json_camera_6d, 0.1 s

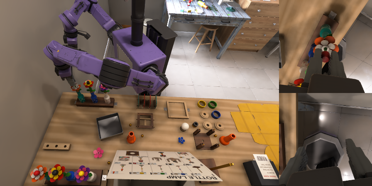R -414 -257 869, -21 60 77, -26 -79 55, 70. L -379 -61 765, -6 58 81, -30 -79 54, 16. Base. Camera 833, 5 -58 -81
{"right": {"position": [-0.414, -0.257, 0.869], "rotation": [-0.943, 0.089, -0.320, -0.261, -0.794, 0.549], "gripper": 0.070}, "left": {"position": [-0.379, -0.061, 0.765], "rotation": [-0.953, 0.211, -0.218, -0.298, -0.787, 0.540], "gripper": 0.016}, "base": [0.000, 0.000, 0.000]}

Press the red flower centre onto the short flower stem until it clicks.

{"right": {"position": [-0.414, -0.257, 0.869], "rotation": [-0.943, 0.089, -0.320, -0.261, -0.794, 0.549], "gripper": 0.070}, "left": {"position": [-0.379, -0.054, 0.777], "rotation": [-0.953, 0.211, -0.218, -0.298, -0.788, 0.539], "gripper": 0.000}, "base": [0.000, 0.000, 0.000]}
